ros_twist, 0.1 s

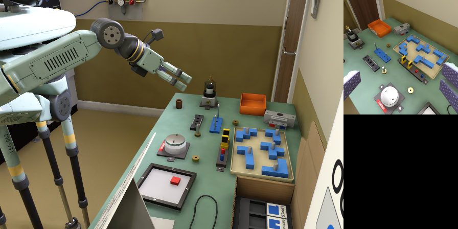R 634 163 294, 37 69 -62, 89 -46 0, 120. Base. Camera 1071 -527 596, -49 74 -46, 84 54 -1

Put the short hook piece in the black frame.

twist: {linear: {x: 0.000, y: 0.000, z: 0.000}, angular: {x: 0.00, y: 0.00, z: 0.00}}
gripper: {position: 0.120}
cmd_vel: {linear: {x: 0.034, y: 0.203}, angular: {z: 0.00}}
